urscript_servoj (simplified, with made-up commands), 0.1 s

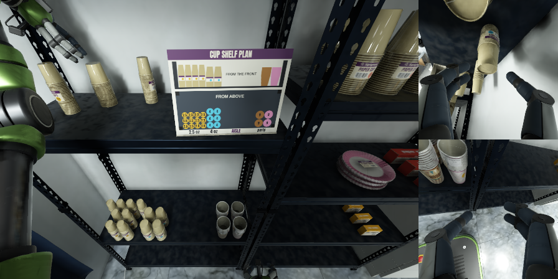R joints -5 -46 127 25 -47 70, 309 -216 756, 60 -32 -73, -11 -94 32, 55, tips 0 -37 146, 12 35 146, -12 36 146. L joints 29 102 42 29 -102 -160, 700 427 1500, 17 -47 -87, 94 35 0, 64, tips 0 41 145, 12 -40 147, -12 -40 147. Torso joints 579. Base. Head 0 38. Camera 118 1 1597, 79 0 -62, 0 -100 0
right: servoj([-0.0957, -0.8100, 2.2208, 0.4352, -0.8276, 1.2263])
right: rq_move(143)
right: set_thumb([0.000, -0.037, 0.146])
right: set_index([0.012, 0.035, 0.146])
right: set_middle([-0.012, 0.036, 0.146])
left: servoj([0.5065, 1.7841, 0.7409, 0.5061, -1.7813, -2.7959])
left: rq_move(125)
left: set_thumb([0.000, 0.041, 0.145])
left: set_index([0.012, -0.040, 0.147])
left: set_middle([-0.012, -0.040, 0.147])
set_torso([0.579])
set_base([0.000, 0.000, 0.0000])
set_head([-0.0007, 0.6634])

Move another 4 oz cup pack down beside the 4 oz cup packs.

right: rq_move(142)
right: set_index([0.012, 0.036, 0.146])
left: servoj([0.4852, 1.6949, 0.8746, 0.4982, -1.8113, -2.7626])
set_base([0.000, 0.000, 0.0001])
